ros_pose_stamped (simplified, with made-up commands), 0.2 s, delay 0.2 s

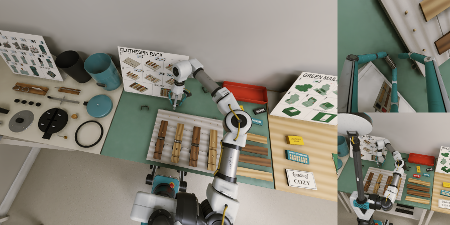R 642 29 836, -25 1 -97, -43 89 13, 40, tips 0 -29 199, 17 10 198, -25 17 199. Base. Camera 282 6 1634, 35 7 -93, 18 -98 0
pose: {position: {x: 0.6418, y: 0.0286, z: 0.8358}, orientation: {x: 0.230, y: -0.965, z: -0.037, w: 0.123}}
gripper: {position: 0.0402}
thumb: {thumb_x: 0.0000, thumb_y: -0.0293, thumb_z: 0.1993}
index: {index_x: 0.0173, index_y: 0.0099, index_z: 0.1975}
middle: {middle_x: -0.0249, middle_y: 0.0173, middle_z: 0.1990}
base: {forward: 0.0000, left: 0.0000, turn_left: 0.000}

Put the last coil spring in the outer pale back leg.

pose: {position: {x: 0.6406, y: 0.0273, z: 0.8583}, orientation: {x: 0.230, y: -0.965, z: -0.037, w: 0.123}}
gripper: {position: 0.0252}
thumb: {thumb_x: 0.0000, thumb_y: -0.0228, thumb_z: 0.1982}
index: {index_x: 0.0169, index_y: 0.0098, index_z: 0.1976}
middle: {middle_x: -0.0188, middle_y: 0.0083, middle_z: 0.1970}
base: {forward: 0.0000, left: -0.0002, turn_left: 0.000}
